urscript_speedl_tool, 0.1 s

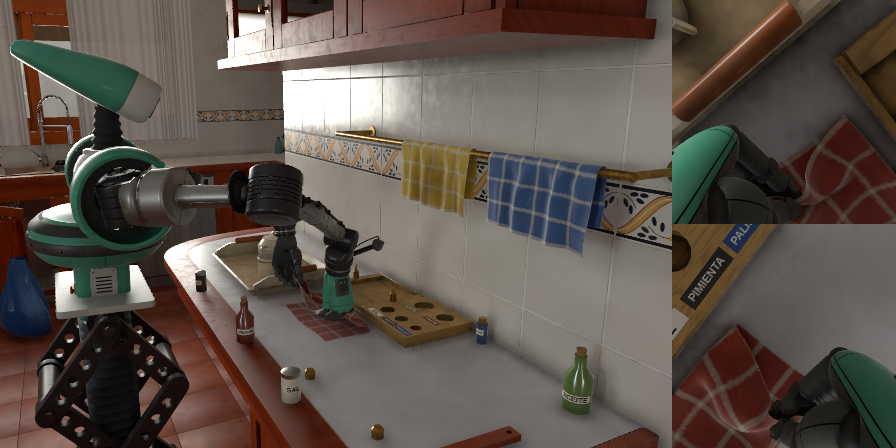R -12 530 1300, -34 65 69, 28 76 -58, 0, tips 14 47 124, 22 52 126, 3 46 125, -12 46 122, -28 49 109. L -104 524 1487, 34 63 -69, 28 -77 -57, 0, tips 15 -43 124, 22 -51 126, 3 -46 125, -12 -47 122, -28 -49 109. Base. Camera 591, 0 23 97, 100 1 0

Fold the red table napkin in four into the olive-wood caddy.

speedl(in_tool([-0.018, 0.006, 0.006, 0.00, 0.00, 0.00]), a=5) # right
rq_move(255) # right
set_thumb([0.000, 0.000, 0.000]) # right
set_index([0.000, 0.000, 0.000]) # right
set_middle([0.000, 0.000, 0.000]) # right
set_ring([0.000, 0.000, 0.000]) # right
set_little([0.000, 0.000, 0.000]) # right
speedl(in_tool([-0.013, -0.006, 0.006, 0.00, 0.00, 0.00]), a=5) # left
rq_move(255) # left
set_thumb([0.000, 0.000, 0.000]) # left
set_index([0.000, 0.000, 0.000]) # left
set_middle([0.000, 0.000, 0.000]) # left
set_ring([0.000, 0.000, 0.000]) # left
set_little([0.000, 0.000, 0.000]) # left
set_base([0.000, 0.000, 0.00])
